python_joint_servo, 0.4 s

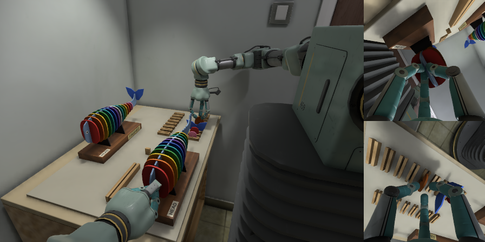R joints 64 73 -73 104 112 -101 -28, 420 -444 73, 0 0 -100, 1 100 0, 23, tips 0 -20 147, 17 10 147, -16 10 146. L joints 48 59 -70 106 -58 52 -7, 414 123 115, -1 -93 -36, 100 -1 -1, 0, tips 0 11 145, 5 -3 145, -5 -2 145. Torso joints 333. Base. Camera 252 441 472, 25 -86 -43, -96 -29 1
right.servo_j([1.117, 1.273, -1.279, 1.814, 1.957, -1.763, -0.490])
right.gripper.move(0.023)
right.move_thumb(0.000, -0.020, 0.147)
right.move_index(0.017, 0.010, 0.147)
right.move_middle(-0.016, 0.010, 0.146)
left.servo_j([0.841, 1.036, -1.221, 1.852, -1.013, 0.914, -0.120])
left.gripper.move(0.000)
left.move_thumb(0.000, 0.011, 0.145)
left.move_index(0.005, -0.003, 0.145)
left.move_middle(-0.005, -0.002, 0.145)
torso.move(0.333)
base.move(0.000, 0.000, 0.000)

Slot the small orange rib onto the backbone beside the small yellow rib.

right.servo_j([1.095, 1.269, -1.280, 1.807, 1.928, -1.733, -0.504])
right.move_index(0.017, 0.011, 0.146)
right.move_middle(-0.016, 0.009, 0.146)
left.gripper.move(0.025)
left.move_thumb(0.000, -0.011, 0.131)
left.move_index(-0.022, 0.013, 0.120)
left.move_middle(0.022, 0.013, 0.120)
